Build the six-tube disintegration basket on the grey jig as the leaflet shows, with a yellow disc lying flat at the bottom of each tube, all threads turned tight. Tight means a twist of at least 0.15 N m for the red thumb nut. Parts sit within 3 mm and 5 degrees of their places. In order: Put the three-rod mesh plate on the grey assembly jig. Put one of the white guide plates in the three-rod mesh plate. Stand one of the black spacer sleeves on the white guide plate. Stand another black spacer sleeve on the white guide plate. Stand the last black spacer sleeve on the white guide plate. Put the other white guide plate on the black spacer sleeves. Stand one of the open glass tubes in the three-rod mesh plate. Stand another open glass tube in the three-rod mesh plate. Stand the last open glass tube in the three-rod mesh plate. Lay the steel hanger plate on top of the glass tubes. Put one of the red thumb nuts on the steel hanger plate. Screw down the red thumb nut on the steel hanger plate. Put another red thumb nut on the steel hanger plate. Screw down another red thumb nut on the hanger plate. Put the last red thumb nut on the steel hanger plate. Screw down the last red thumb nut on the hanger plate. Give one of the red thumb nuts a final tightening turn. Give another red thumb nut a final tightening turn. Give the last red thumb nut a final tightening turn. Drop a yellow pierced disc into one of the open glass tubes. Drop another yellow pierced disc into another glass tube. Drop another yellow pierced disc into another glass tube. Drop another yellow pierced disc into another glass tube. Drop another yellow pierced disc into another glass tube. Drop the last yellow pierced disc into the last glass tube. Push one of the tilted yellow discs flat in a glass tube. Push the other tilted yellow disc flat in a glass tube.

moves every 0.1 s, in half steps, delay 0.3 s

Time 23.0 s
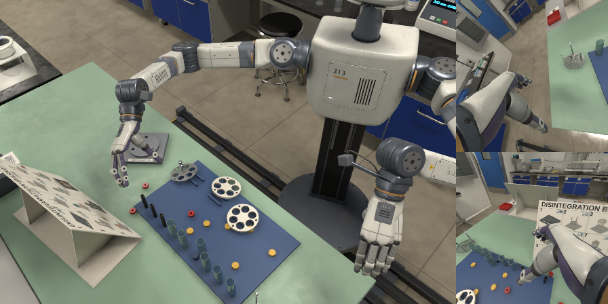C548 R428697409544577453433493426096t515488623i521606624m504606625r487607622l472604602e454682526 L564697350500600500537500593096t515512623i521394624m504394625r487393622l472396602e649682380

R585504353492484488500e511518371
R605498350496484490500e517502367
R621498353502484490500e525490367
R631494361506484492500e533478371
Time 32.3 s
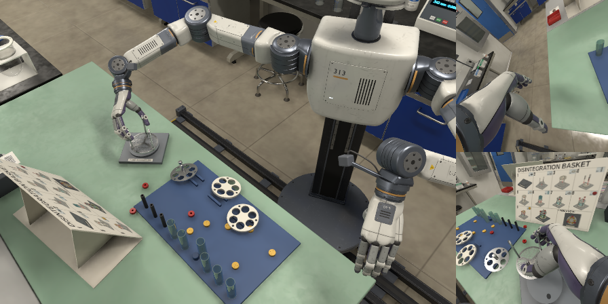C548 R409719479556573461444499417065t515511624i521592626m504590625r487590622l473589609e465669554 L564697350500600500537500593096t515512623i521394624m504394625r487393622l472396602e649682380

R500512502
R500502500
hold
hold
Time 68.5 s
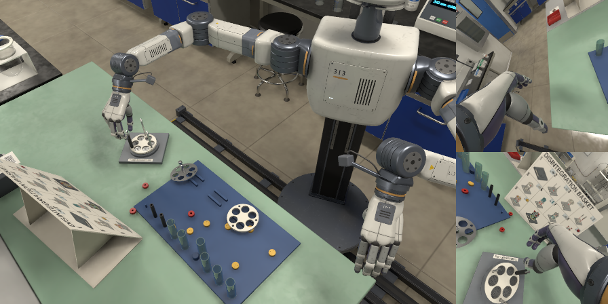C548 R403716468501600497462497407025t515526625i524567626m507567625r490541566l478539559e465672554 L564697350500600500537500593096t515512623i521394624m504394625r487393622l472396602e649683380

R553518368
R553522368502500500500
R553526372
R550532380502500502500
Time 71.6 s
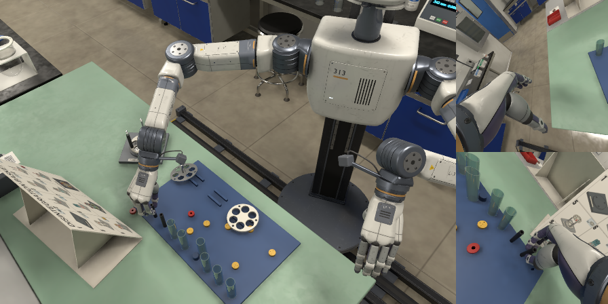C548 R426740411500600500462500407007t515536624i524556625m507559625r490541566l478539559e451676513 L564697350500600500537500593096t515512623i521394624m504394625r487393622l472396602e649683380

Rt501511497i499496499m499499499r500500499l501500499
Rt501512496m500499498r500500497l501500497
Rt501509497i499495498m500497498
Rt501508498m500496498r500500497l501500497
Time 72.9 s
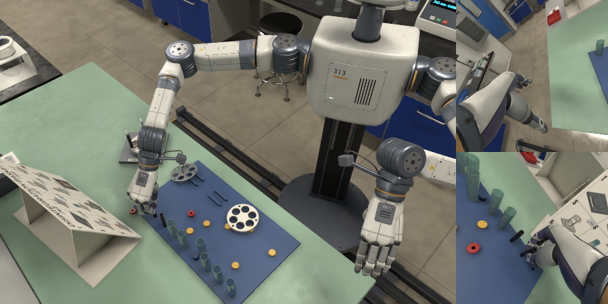C548 R426740411500600500462500407002t515538624i524555625m506556625r490541559l479539554e451676513 L564697350500600500537500593096t515512623i521394624m504394625r487393622l472396602e649683380

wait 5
R500478500
R500454504
R495438526
R492438554
R485436589
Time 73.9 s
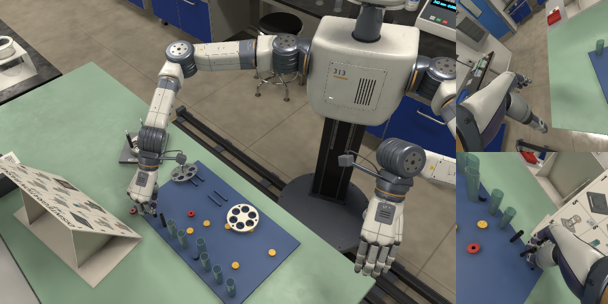C548 R426738411500600500462500407002t515538624i524555625m506556625r490541559l479538554e451675514 L564697350500600500537500593096t515512623i521394624m504394625r487393622l472396602e649683380

R484436611
R481440625
R481444629e536494605
R479448633e542500603
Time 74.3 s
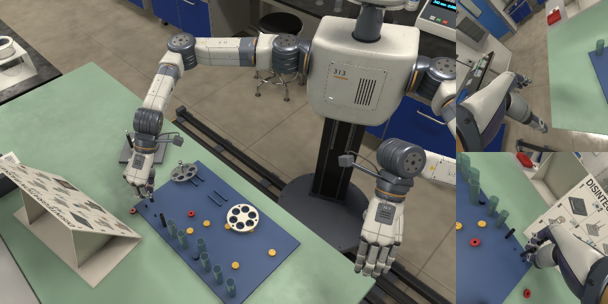C548 R425727420500600500462500407002t515538624i524555625m506556625r490541559l479538554e452673523 L564697350500600500537500593096t515512623i521394624m504394625r487393622l472396602e649683380

R479452633e547504594
R479456635e551504588
R481464633e555508578
R483476625e553510570
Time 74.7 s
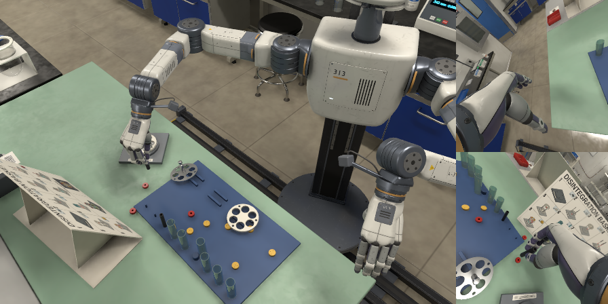C548 R421716445500600499462499408002t515538624i524555625m506556625r490541559l479538554e459672544 L564697350500600500537500593096t515512623i521394624m504394625r487393622l472396602e649683380

R484488607e546508556
R487508573e531506535
R493522538e517504517
R496522512502500500500e504502504
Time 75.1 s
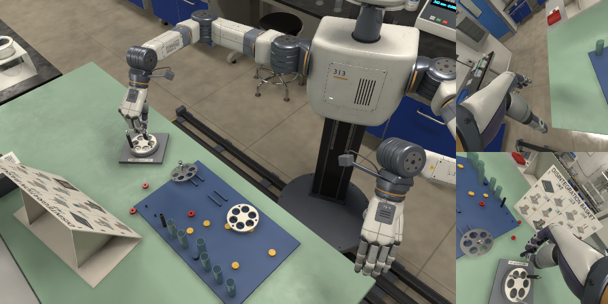C548 R417708470500600499462499407002t515538624i524555625m506556625r490541559l479538554e470673560 L564696350500600500537500593096t515512623i521394624m504394625r487393622l472396602e649683380

hold
hold
hold
hold
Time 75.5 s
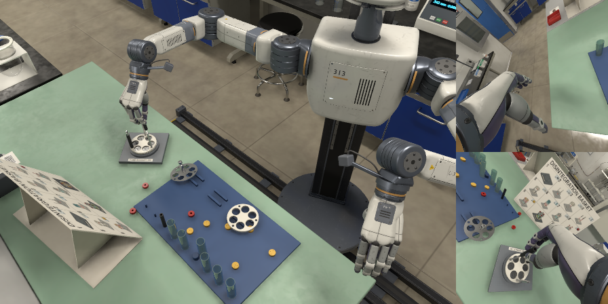C548 R415711480500600500462500407002t515538624i524555625m506556625r490541559l479538554e474674565 L564697350500600500537500593096t515512623i521394624m504394625r487393622l472396602e649683380

R502502504496500500500
R502506506492500500500
R502508506
R500508502
R500508500
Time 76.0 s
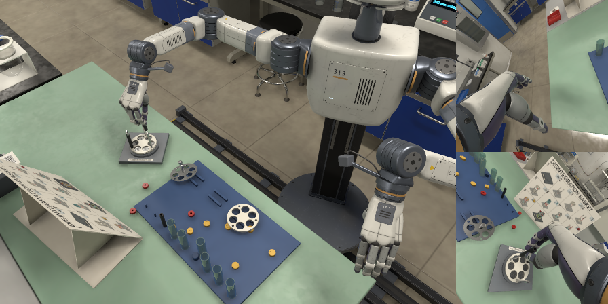C548 R415711480500600499462499407002t515538624i524555625m506556625r490541559l479538554e475674566 L564697350500600500537500593096t515512623i521394624m504394625r487393622l472396602e649683380

R500508500
R500508500
R500508500
R500508500
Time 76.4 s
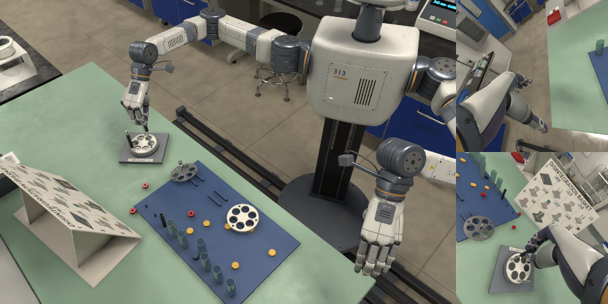C548 R415713481500600497462497408002t515538624i524555625m506556625r490541559l479538554e476675567 L564697350500600500537500593096t515512623i521394624m504394625r487393622l472396602e649683380

R500508500
hold
R500502500
hold
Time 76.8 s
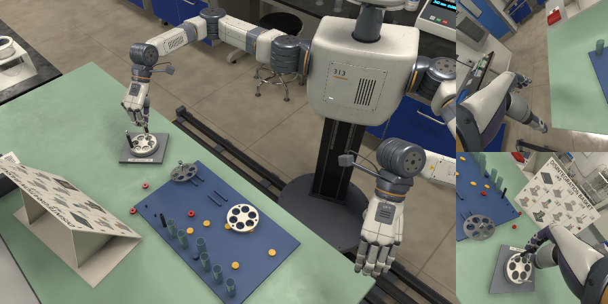C548 R416715481500600497462497408002t515538624i524555625m506556625r490541559l479538554e476675567 L564697350500600500537500593096t515512623i521394624m504394625r487393622l472396602e649683380

hold
R500518500
R500536500
R500550500
R500552500
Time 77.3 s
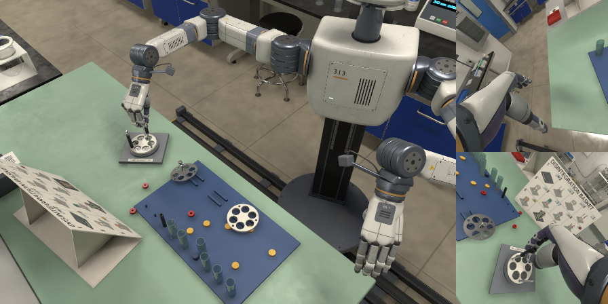C548 R416715481500600497462497408002t515538624i524555625m506556625r490541559l479538554e476675567 L564697350500600500537500593096t515512623i521394624m504394625r487393622l472396602e649683380

R500554500
R500554500
R500548500e502510502
R500538500
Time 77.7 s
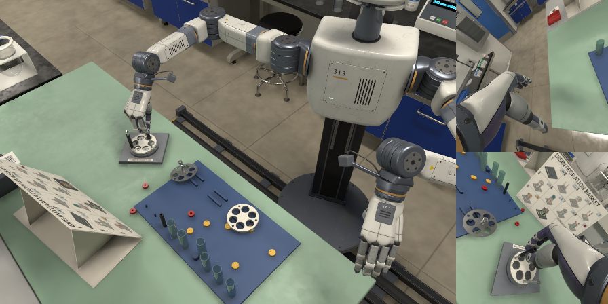C548 R416725481500600497462497408002t515538624i524555625m506556625r490541559l479538554e476675567 L564697350500600500537500593096t515512623i521394624m504394625r487393622l472396602e649683380

R500522500
hold
hold
hold
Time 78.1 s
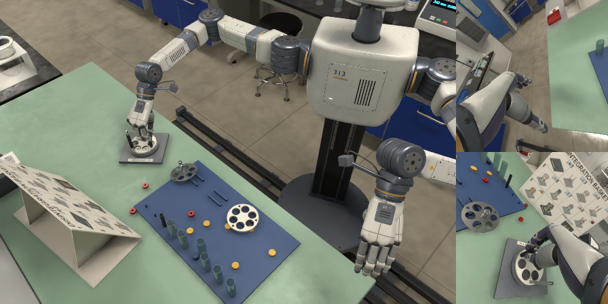C548 R415733481500600497462497408002t515538624i524555625m506556625r490541559l479538554e476676567 L564697350500600500537500593096t515512623i521394624m504394625r487393622l472396602e649683380

Rt501504499i499498499m500498499
Rt499500500i500499500m500499500
Rt500498500i500502500m500502500
Rt500496500i500504500m500504500
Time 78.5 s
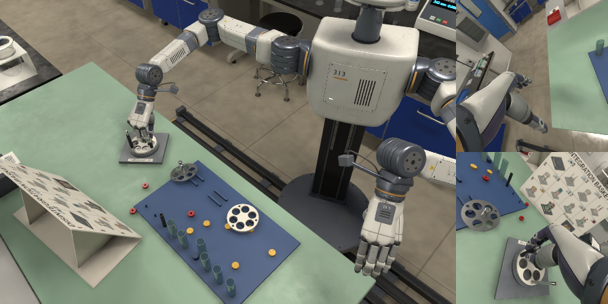C548 R415734481500600497462497408002t515538624i524555625m506556625r490541559l479538554e476676567 L564697350500600500537500593096t515512623i521394624m504394625r487393622l472396602e649683380

Rt500490500i500512500m500511500r500500502l500500501
Rt501491500r500498503l500500503
Ri500506500m500506500r500498503
Rr500499503l500500503
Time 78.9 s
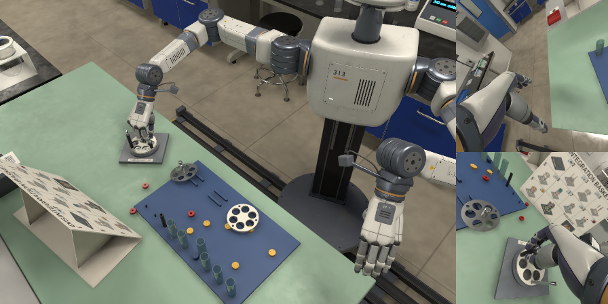C548 R415734481500600497462497408009t514535624i524559625m506559625r490541559l479538554e476676567 L564697350500600500537500593096t515512623i521394624m504394625r487393622l472396602e649683380

Rl500501503
Rr500500502l500500501
Rr500500502l500500501
Rl500500501
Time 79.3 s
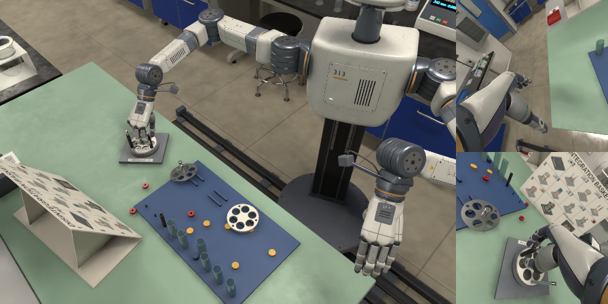C548 R415734481500600497462497408025t515527624i524567626m506567625r491539562l479538557e476676567 L564697350500600500537500593096t515512623i521394624m504394625r487393622l472396602e649683380

hold
Rr499501501
hold
R500496500
R500474500
R500446500
R502426498
R504424492
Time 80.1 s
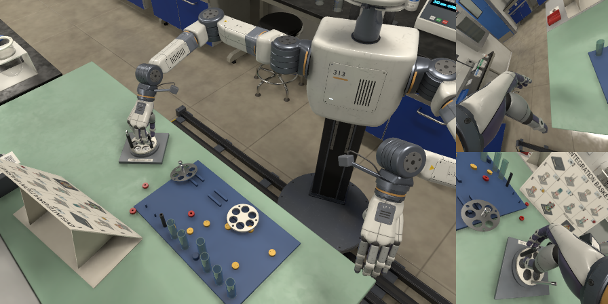C548 R415733481500600497462497408025t515527624i524567626m506567625r490540566l479539560e476676567 L564697350500600500537500593096t515512623i521394624m504394625r487393622l472396602e649683380

R509440462
R517462425500498500500
R526484387502496500500
R531496365502496500500
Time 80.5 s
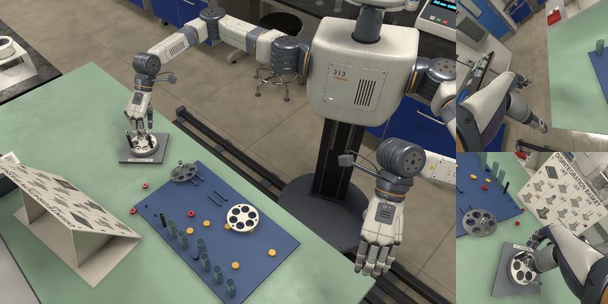C548 R416721480500600496462497408025t515527624i524567626m506567625r490540566l479539560e476675567 L564697350500600500537500593096t515512623i521394624m504394625r487393622l472396602e649683380

R535504355502496500500
R535508357500496500500
R535512357500496500500
R535516357500496500500
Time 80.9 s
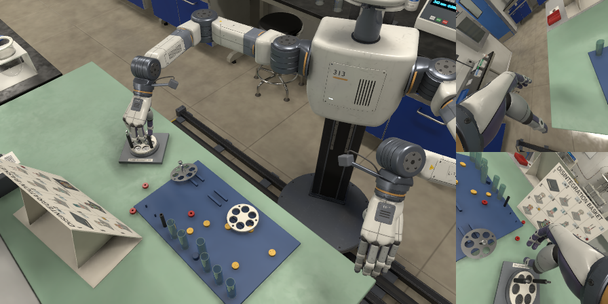C548 R420716462500600498464498407025t515527624i524567626m506567625r490540566l479539560e467672557 L564697350500600500537500593096t515512623i521394624m504394625r487393622l472396602e649683380

R535520357502496500500e456502380
R535526359502496502500e463500377
R533532369500496502500e476498381 Le500498500
R530536383500496502500
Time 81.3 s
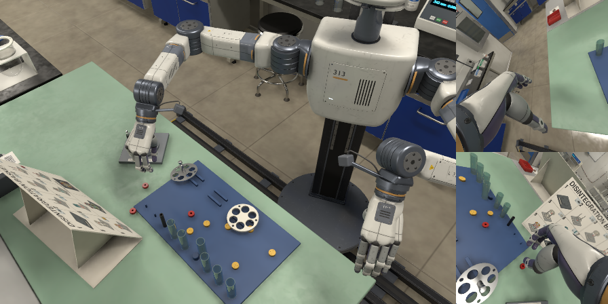C548 R427718434500600498466498406025t515527624i524567626m506567625r490540566l479539560e456672537 L564697350500600500537500593096t515512623i521394624m504394625r487393622l472396602e649683380

R519540419
R510540454500498500500
R501528484
hold
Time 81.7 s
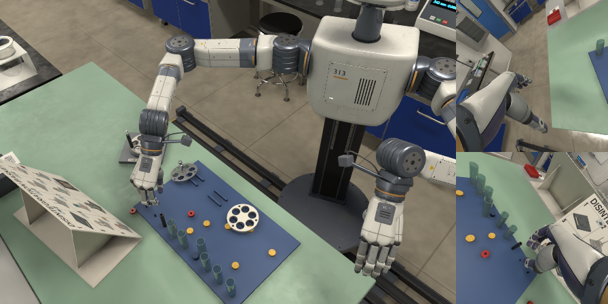C548 R434724408500600500469500405025t515527624i524567626m506567625r490540566l479539560e451672513 L564697350500600500537500593096t515512623i521394624m504394625r487393622l472396602e649683380

hold
hold
hold
R500514500
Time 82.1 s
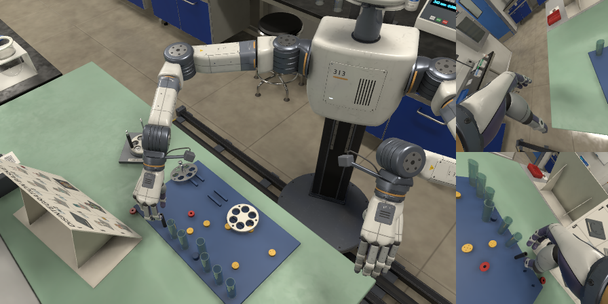C548 R435730402500600500470500405025t515527624i524567626m506567625r490540566l479539560e451674507 L564697350500600500537500593096t515512623i521394624m504394625r487393622l472396602e649683380

R500528500
R500540500
R500540500
R500536500
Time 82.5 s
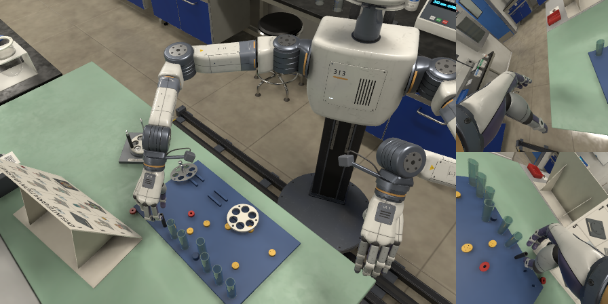C548 R435731402500600500470500405025t515527624i524567626m506567625r490540566l479539560e451674507 L564697350500600500537500593096t515512623i521394624m504394625r487393622l472396602e649683380

R500530500
R500518500
hold
hold
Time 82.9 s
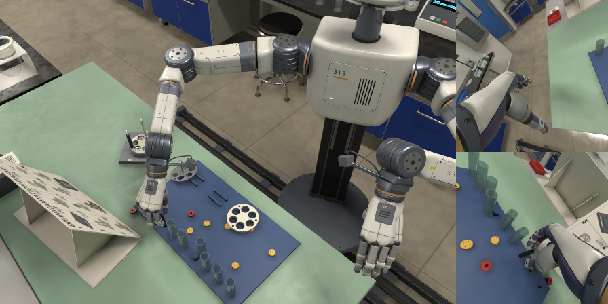C548 R435738401500600500470500405025t515527624i524567626m506567625r490540566l479539560e451676506 L564697350500600500537500593096t515512623i521394624m504394625r487393622l472396602e649683380

hold
Rt500505500i499494500m500495500
hold
Rt500505500i500494500m500495500
Rt500504500i500494500m500495500
Rt500504500i500494500m500495500
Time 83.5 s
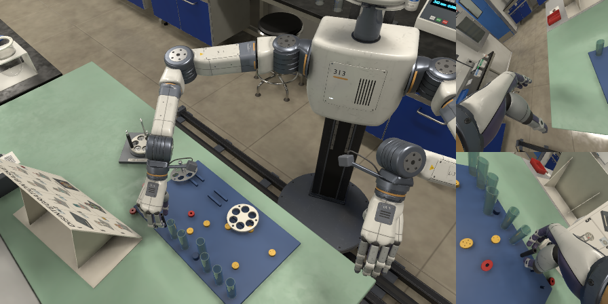C548 R435740402500600500470500405023t515528624i524566626m506566625r490540566l478539560e451677506 L564697350500600500537500593096t515512623i521394624m504394625r487393622l472396602e649683380

Rt500504500i500494500m500495500
Rt500504500i500494500m500495500
Rt500505500i500494500m500495500
Rt500502499i500497499m500499499
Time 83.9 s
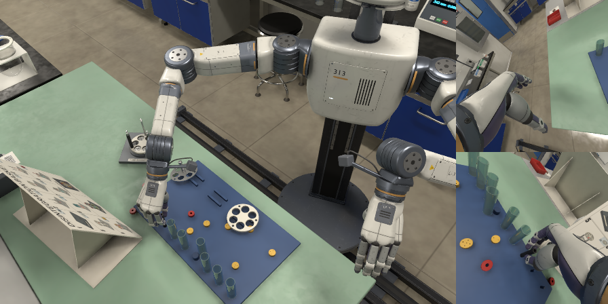C548 R435740402500600500470500405009t515534624i524557626m506559625r490540566l479539560e451677506 L564697350500600500537500593096t515512623i521394624m504394625r487393622l472396602e649683380

Rt500506498i499497498m500498498l500500499
Rt501511496i498496497m499496497r500500497l501500497
Rt501513496i498495498m499495498
Rr500500497l501501497
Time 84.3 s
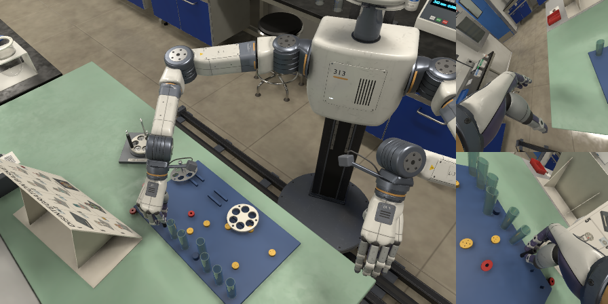C548 R435740401500600499470500405004t515535625i524553626m507555626r490540566l479539560e451676506 L564697350500600500537500593096t515512623i521394624m504394625r487393622l472396602e649683380

Rt501510497i499494498m500495498r500500497l501501497
hold
Rm500494497r500500497l500500498
hold
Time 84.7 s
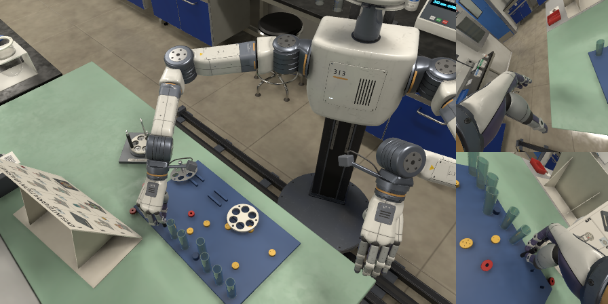C548 R435740402500600500470500405002t515538624i524553626m506556625r490540562l479539556e451677506 L564697350500600500537500593096t515512623i521394624m504394625r487393622l472396602e649683380

Rr500501498l501499500
Rm500495498l501499500
hold
Rr500500499l501499500
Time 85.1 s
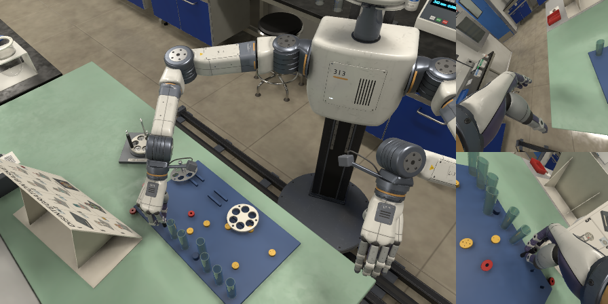C548 R435740402500600500470500405001t515538624i524552625m506556625r490540559l479540554e451677506 L564697350500600500537500593096t515512623i521394624m504394625r487393622l472396602e649683380

hold
hold
hold
hold
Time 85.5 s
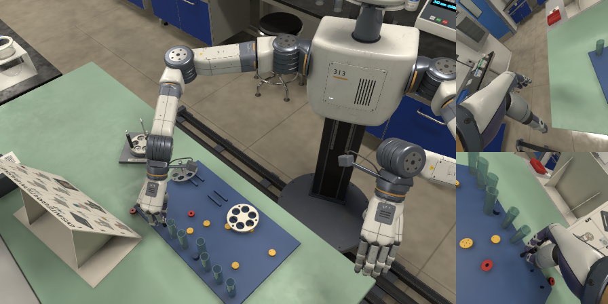C548 R435740402500600500470500405001t515538624i524552625m506556625r490541558l479538554e451677506 L564697350500600500537500593096t515512623i521394624m504394625r487393622l472396602e649683380

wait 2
R500476500
R500452500
R498436504500498500500
R497436514
R488442542
R479448573500496500500
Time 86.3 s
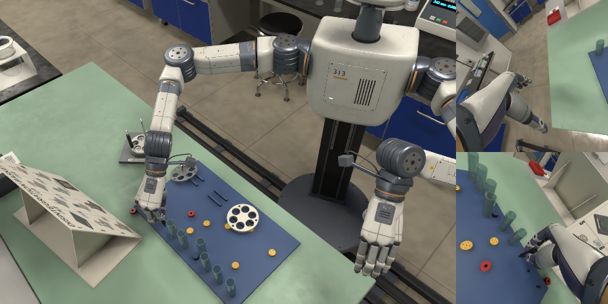C548 R435734402500600499470499405001t515538624i524552625m506556625r490541558l479538554e451676506 L564697350500600500537500593096t515512623i521394624m504394625r487393622l472396602e649683380

R470456603502494500500
R466458617500492500500
R465460625500494500500
R465464625500494500500
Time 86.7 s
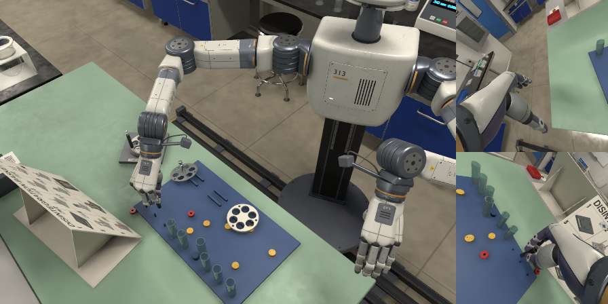C548 R431722414500600500473500404001t515538624i524552625m506556625r490541558l479538554e452673519 L564697350500600500537500593096t515512623i521394624m504394625r487393622l472396602e649683380

R465468625502494498500
R465470625502492498500e537506585 Le498500500
R463472627502492498500
R463474627500494500500
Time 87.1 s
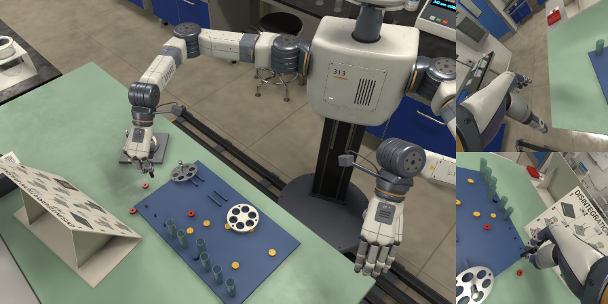C548 R425716435499600499476499403001t515538624i524552625m506556625r490541558l479538554e455672535 L564697350500600500537500593096t515512623i521394624m504394625r487393622l472396602e649683380

R463478627500494500500
R463480627500494500500
R463482627502492500500e538514549
R465486625502494500500
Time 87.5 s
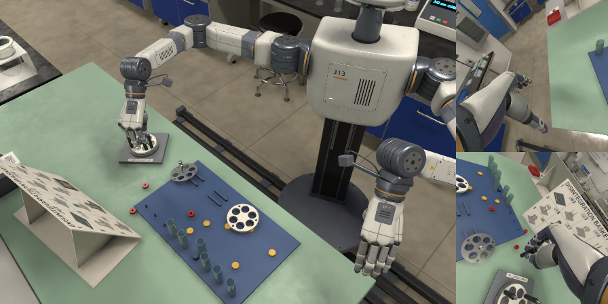C548 R418710460500600500481499402001t515538624i524552625m506556625r490541558l479538554e463673551 L564697350500600500537500593096t515512623i521394624m504394625r487393622l472396602e649683380

R468494615502494498500
R472504599
R480516565500496500500
R489526534
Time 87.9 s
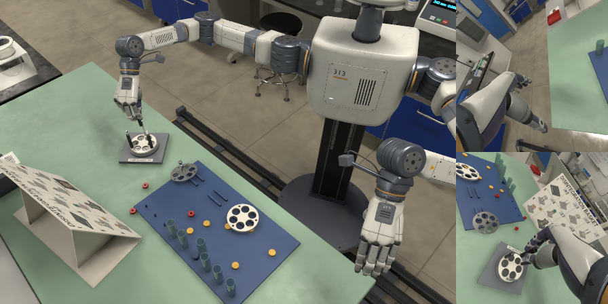C548 R411707485499600500485500401001t515538624i524552625m506556625r490541558l479538554e471675561 L564697350500600500537500593096t515512623i521394624m504394625r487393622l472396602e649683380

R496522512
R500510502502500500500
hold
hold
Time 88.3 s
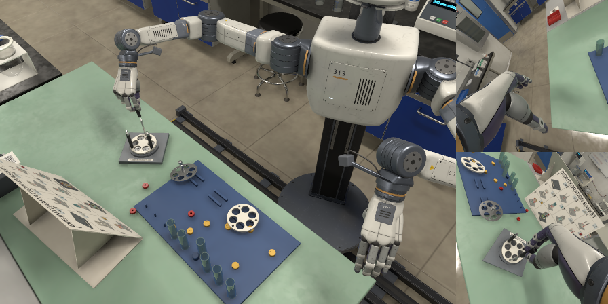C548 R407711497500600499487499401001t515538624i524552625m506556625r490541558l479538554e474676565 L564697350500600500537500593096t515512623i521394624m504394625r487393622l472396602e649683380

hold
R500500500498500500500
R500502502494500500500
R500506504494500500500
R500508502496500500500
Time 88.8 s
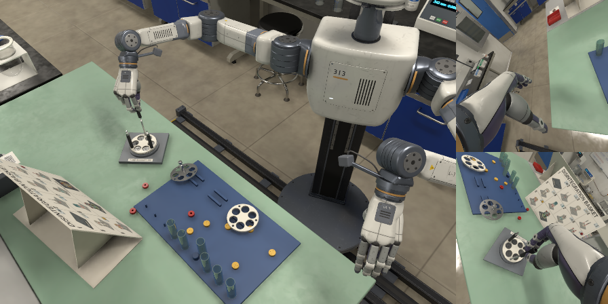C548 R407711497500600500487500401001t515538624i524552625m506556625r490541558l479538554e474676565 L564697350500600500537500593096t515512623i521394624m504394625r487393622l472396602e649683380

R500508500
R500508500
R500508500
R500508500
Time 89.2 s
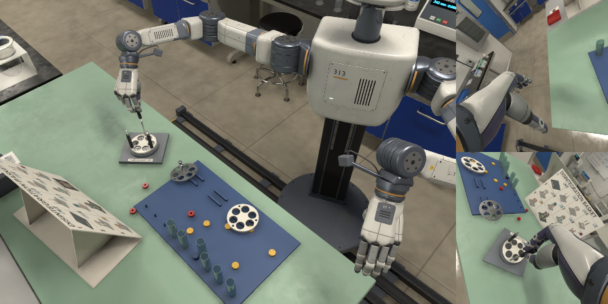C548 R407712497500600497487497401001t515538624i524552625m506556625r490541558l479538554e475677566 L564697350500600500537500593096t515512623i521394624m504394625r487393622l472396602e649683380

R500508500
R500508500
R500506500
hold
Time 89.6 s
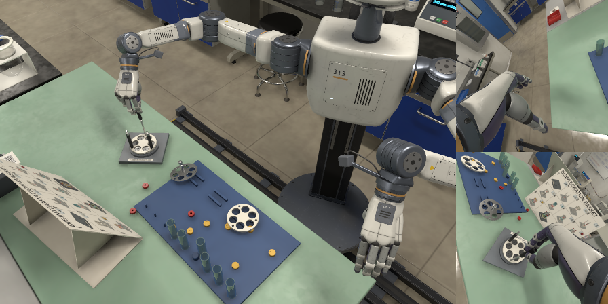C548 R407714497500600497487497401001t515538624i524552625m506556625r490541558l479538554e475677566 L564697350500600500537500593096t515512623i521394624m504394625r487393622l472396602e649683380

hold
hold
R500518500
R500536500
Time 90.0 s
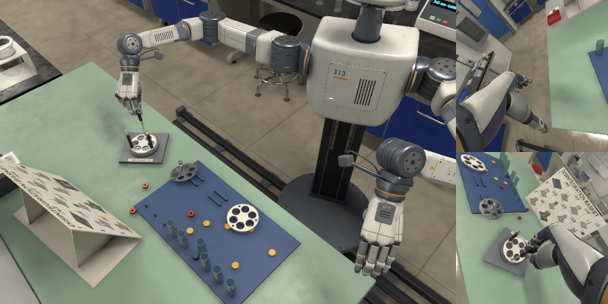C548 R407715497500600497487497401001t515538624i524552625m506556625r490541558l479538554e475677566 L564697350500600500537500593096t515512623i521394624m504394625r487393622l472396602e649683380

R502550502
R500552500
R500554500
R500554500e502516500
R500548500
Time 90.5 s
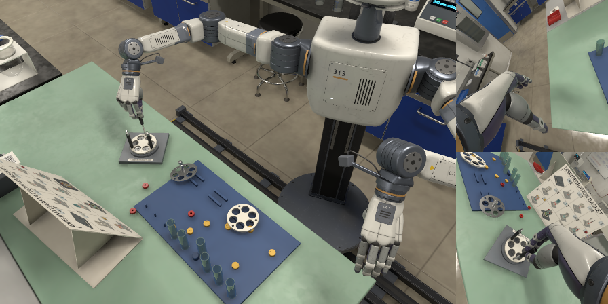C548 R408720497500600497487497401001t515538624i524552625m506556625r490541558l479538554e476678566 L564697350500600500537500593096t515512623i521394624m504394625r487393622l472396602e649683380

R500538500
R500522500
hold
hold
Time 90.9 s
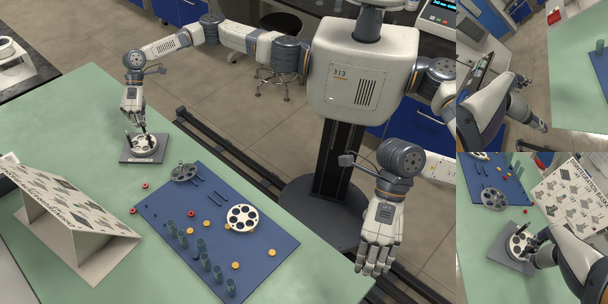C548 R408732497500600497487497401001t515538624i524552625m506556625r490541558l479538554e476680566 L564697350500600500537500593096t515512623i521394624m504394625r487393622l472396602e649683380

hold
R500500500t500505499i499497499m500497499l500500501
Rt500501500i500499500m500499500l500500501
Rt500498500i500502500m500502500l501500500
